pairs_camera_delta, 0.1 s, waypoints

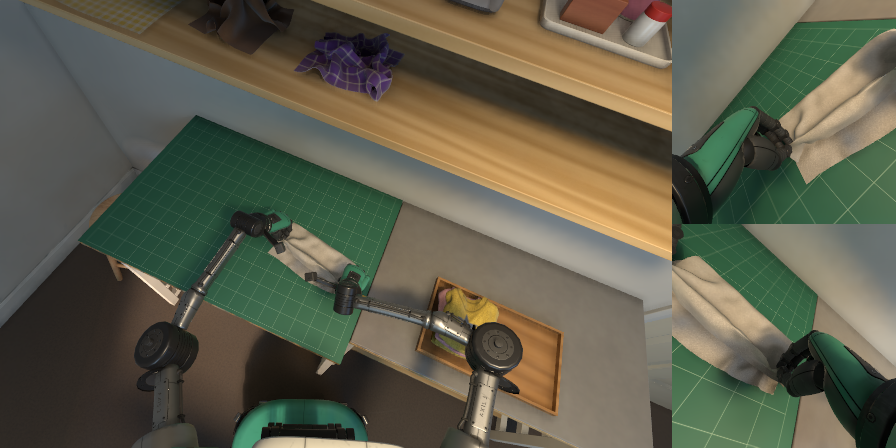R 27 187 1011, -13 49 86, 42 -76 50, 0, tips 15 46 121, 20 58 125, 4 55 124, -13 52 122, -27 54 109. L -177 44 1057, -14 51 85, -64 61 -47, 0, tips 16 -46 122, 22 -57 125, 5 -53 124, -13 -50 121, -27 -52 110. Base. Camera 1007, 12 -48 -87

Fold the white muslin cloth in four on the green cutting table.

R: position x=+0 y=+3 z=+1 thumb thumb_x=+3 thumb_y=+15 thumb_z=-7 index index_x=+0 index_y=-13 index_z=-5 middle middle_x=+0 middle_y=-3 middle_z=-2 little little_x=+0 little_y=+0 little_z=+0 | L: position x=-2 y=+3 z=+1 rotation rx=+0.1 ry=+0.1 rz=-0.3 thumb thumb_x=+1 thumb_y=-17 thumb_z=-8 index index_x=-1 index_y=+13 index_z=-5 middle middle_x=+0 middle_y=+4 middle_z=-2 ring ring_x=+0 ring_y=+0 ring_z=+0 | base forward=+0 left=+0 turn_left=+0.0
